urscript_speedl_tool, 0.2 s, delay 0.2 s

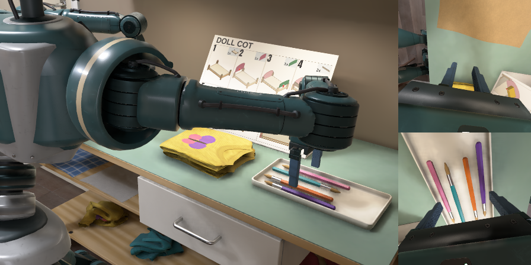R 263 521 924, 1 100 0, -62 0 -78, 110. L -176 439 1217, 0 100 1, 65 0 76, 36. Base. Camera 568, 1 41 91, 100 -1 0

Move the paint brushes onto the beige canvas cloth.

speedl(in_tool([-0.001, -0.011, 0.004, -0.12, -0.02, 0.00]), a=5) # right
rq_move(0) # right
speedl(in_tool([0.000, 0.000, 0.000, 0.00, 0.00, 0.00]), a=5) # left
rq_move(171) # left
set_base([0.000, 0.000, 0.00])
